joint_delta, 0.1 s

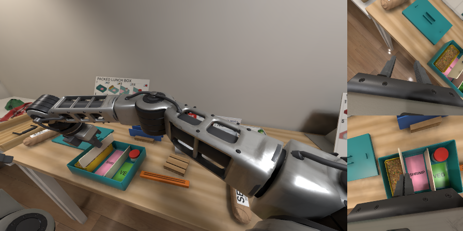R joints 94 -11 -96 44 -104 93 103, 572 18 962, 24 -28 -93, -75 -66 0, 2. L joints 59 -18 35 92 -22 -109 134, 587 266 1010, 52 -15 -84, -27 -96 0, 49. Torso joints 392. Base. Camera 116 -49 1291, 73 -47 -49, -54 -84 0

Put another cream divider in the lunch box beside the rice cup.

R493501497503497495505498 B500500500
